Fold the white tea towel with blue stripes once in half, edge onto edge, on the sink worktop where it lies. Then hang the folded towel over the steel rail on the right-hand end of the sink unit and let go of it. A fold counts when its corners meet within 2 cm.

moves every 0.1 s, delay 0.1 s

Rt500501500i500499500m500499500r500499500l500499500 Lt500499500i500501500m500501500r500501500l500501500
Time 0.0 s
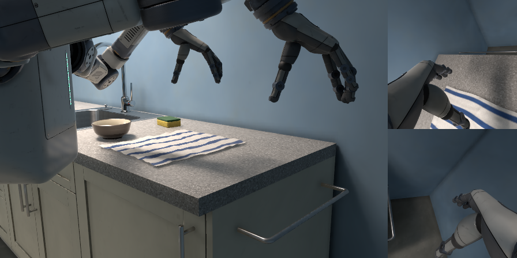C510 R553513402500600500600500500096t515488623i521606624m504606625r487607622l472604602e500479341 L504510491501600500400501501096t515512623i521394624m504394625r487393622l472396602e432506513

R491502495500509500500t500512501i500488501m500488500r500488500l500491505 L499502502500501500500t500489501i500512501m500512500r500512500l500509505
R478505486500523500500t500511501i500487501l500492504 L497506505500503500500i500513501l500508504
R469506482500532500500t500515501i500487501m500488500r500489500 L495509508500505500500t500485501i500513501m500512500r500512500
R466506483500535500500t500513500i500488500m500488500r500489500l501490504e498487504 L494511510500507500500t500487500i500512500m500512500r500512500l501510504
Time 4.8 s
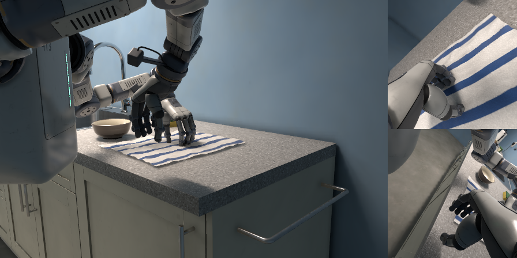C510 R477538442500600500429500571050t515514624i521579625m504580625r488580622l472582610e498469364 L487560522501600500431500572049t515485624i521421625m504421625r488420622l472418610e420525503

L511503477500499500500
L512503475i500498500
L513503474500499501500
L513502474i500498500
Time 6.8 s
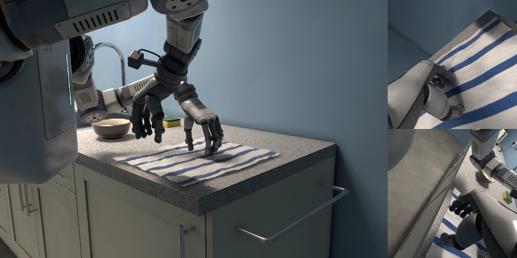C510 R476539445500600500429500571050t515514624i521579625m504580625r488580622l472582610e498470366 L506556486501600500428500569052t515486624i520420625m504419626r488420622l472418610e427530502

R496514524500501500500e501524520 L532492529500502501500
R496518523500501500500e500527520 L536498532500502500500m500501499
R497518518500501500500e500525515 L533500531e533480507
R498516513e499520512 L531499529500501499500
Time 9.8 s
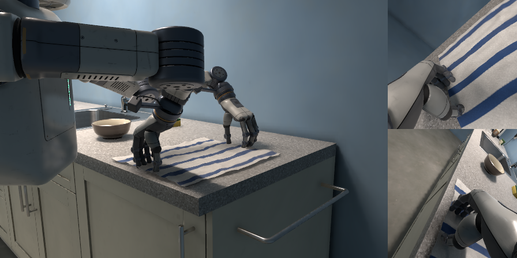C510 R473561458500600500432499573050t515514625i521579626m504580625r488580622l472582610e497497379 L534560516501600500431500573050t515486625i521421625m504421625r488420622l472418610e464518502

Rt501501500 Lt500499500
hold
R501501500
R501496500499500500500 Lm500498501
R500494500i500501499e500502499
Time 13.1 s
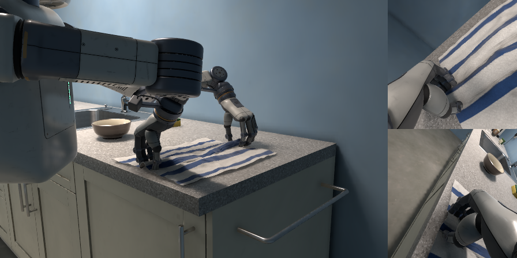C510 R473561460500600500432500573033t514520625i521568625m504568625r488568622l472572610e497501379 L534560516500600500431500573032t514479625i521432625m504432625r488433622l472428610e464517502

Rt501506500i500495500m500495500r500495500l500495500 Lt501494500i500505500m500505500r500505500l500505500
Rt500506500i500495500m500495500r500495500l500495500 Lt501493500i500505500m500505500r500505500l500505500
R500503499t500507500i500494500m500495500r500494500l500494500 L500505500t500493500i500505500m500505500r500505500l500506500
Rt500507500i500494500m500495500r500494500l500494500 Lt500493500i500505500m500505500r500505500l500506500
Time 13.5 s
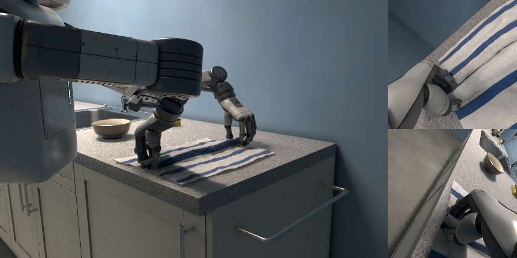C510 R474561460500600500432500573022t515525625i521562626m504561625r488561622l472567610e497501380 L534560516500600500431500573021t515474625i521438626m504438625r488439622l472433610e464517502

Rt501507500i500494500m500495500r500494500l500494500 Lt500493499i500506500m500505500r500505500l500506500
Rt501507500i500494500m500495500r500494500l500494500 L501505500t500493499i500506500m500505500r500505500l500506500
R501504500t501507500i500494500m500495500r500494500l501494500 L501504500t500493500i500506500m500505500r500505500l501506500
Rt500507500i500494500m500495500r500494500l501494500 Lt500495500i500506500m500505500r500506500l501506500
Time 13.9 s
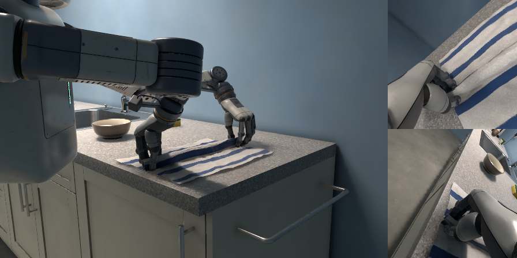C510 R473561460500600500432500573007t515533625i521555626m504555626r488553622l472558610e497501379 L534560516500600500431500573005t515466624i521446626m504445625r488446622l472442610e464517501

Rt500507500i500493499m500495500r500494500l500494500 Lt500495500i500506499m500505500r500506500l500506500
R500503500t500508499m500494499l500494500 L500505501t500494500m500505500r500505500l500506500
Rm500499499 Lt500493500i500504499m500505500
Rt502522492i499488495m500495497 Lt501488496i499508497m500503498
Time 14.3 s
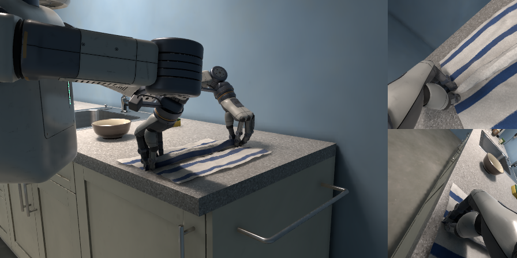C510 R474561460500600500432500573000t514537626i521551626m504549626r487547622l472551610e497501379 L534560516501600500431500572000t515463625i521450626m504450626r487452622l472449610e464517501

Rt504534483i498480491m501492495 Lt503473488i498516493m500507496
Rt506540478i497477489m501490495 L500505500t505461479i497523489m501511494
L500504500t505460478i497524488m501511494
hold
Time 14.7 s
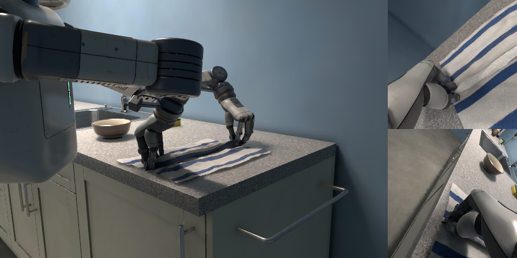C510 R474561460500600500432500573000t514539625i521550626m504549625r487547622l472550610e497501379 L534560516500600500431500573000t515462625i521450625m504451625r488453622l472450610e464517501

Ri497477488
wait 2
R500492500e501498498 L500492501
R500479500500499499500e501499499 L500480502
R501465501501499498500e502494498 L501466503502500498500
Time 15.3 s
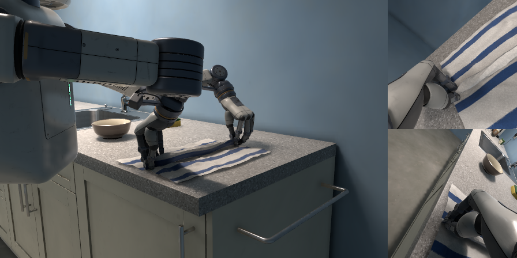C510 R474559460500600500432500573000t515540625i522550626m504549625r487547622l472550610e497501379 L534558516500600500431500573000t515462625i522450625m505451625r488453622l472450610e464517502

R502458501503499496500 L501458504504500496500
R503456502506499493500 L501455506506499494500
R503455503508499491500 L501455507508498491500
R504457503509498491500m501490494e503471490 L502458505509498490500
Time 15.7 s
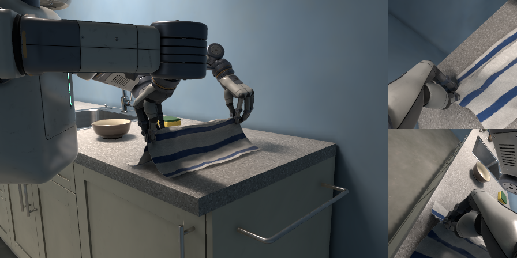C510 R475541461508599507431501572000t515540625i522551626m504549625r487547622l472550610e498494377 L534540518507600507431500572000t515462625i522450625m505451625r488453622l472450610e463512505

R506465500508498492500e502474489 L504467503508499491500
R512492492505499495500e504494485 L511493494505499495500
R519519483r500500499 L518520484502500498500
R523531477 L523532478
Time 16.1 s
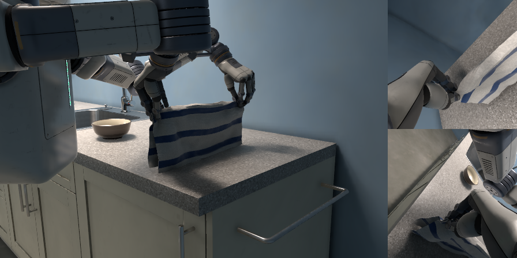C510 R479531460518597517429501571000t515540625i522551626m504549625r487547622l472550610e499485372 L538531518517597517429500571000t515462625i522450625m505451625r488453622l472450610e459510507

R523531476 L524531477
R523530476 L523530476
R523530476 L523529476
R522527477 L522526477
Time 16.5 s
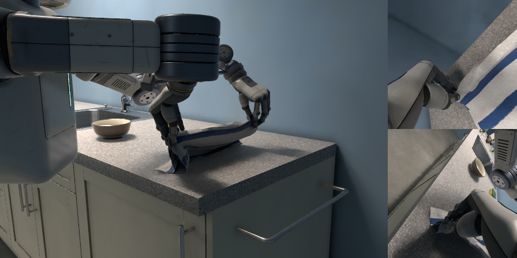C510 R490545450517597517429501571000t515540625i522551626m504549625r487547622l472550610e502494362 L548545508517597517430500571000t515462625i522450625m505451625r488453622l472450610e465517502

R521523479 L521523479
R519520480 L519520481
R518518482 L517518482
R516515484 L516516484
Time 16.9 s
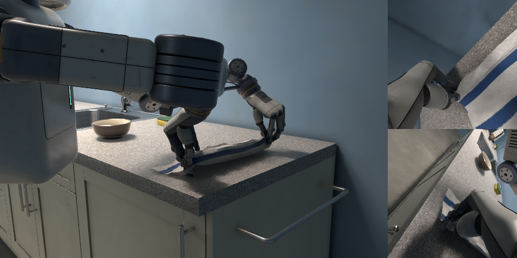C510 R499554441517597517429501571000t515540625i522551626m504549625r487547622l472550610e502501353 L556555499516597517430499571000t515462625i522450625m505451625r488453622l472450610e471521496

R513512487 L513513486
R507507492 L507507492
R502503497
hold
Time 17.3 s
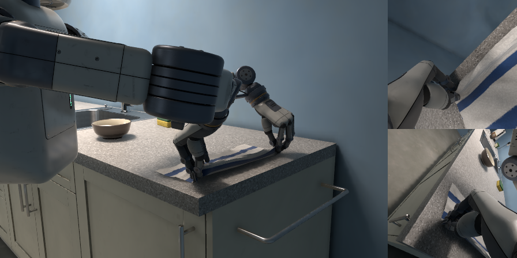C510 R503559436517597517429501571000t515540625i522551626m504549625r487547621l472550610e501504349 L561559494517597517429500571000t515462625i522450625m505451625r488453622l472450610e475523491

hold
hold
hold
L501500501
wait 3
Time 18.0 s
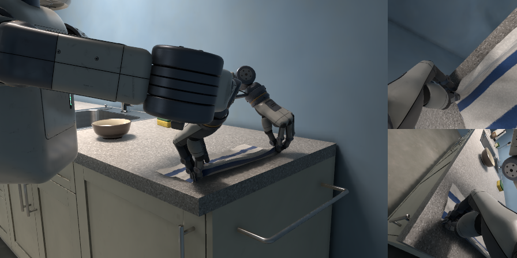C510 R503559436517597516429501571000t515540625i522551626m504549625r487547622l472550610e501504349 L561559494517597517429500571000t515462625i522450625m505451625r488453622l472450610e475522491

R502499499501500500500t505534482i497481491m501493496r500502501l499502500 L501500499t504465482i497519491m499507495r500497500l499498500
R503499498t502513494i499498498m500507500r500508501l498511501 L502500497501500499500t502486493i499502498m499493499r499489501l498489501
R504499496t501487499i499518500m500518500r498527502l499524501 L503499496t500511499i500481501m499476502r499478502l499476501
R503499496t500477500i500523500m500522501r499529501l501525500 L504499496t500522500i500477501m500474501r500478500l501475500
R503498497t501472501i499522499m500517500r501520499 L504498496t500527501i499477499m500479500
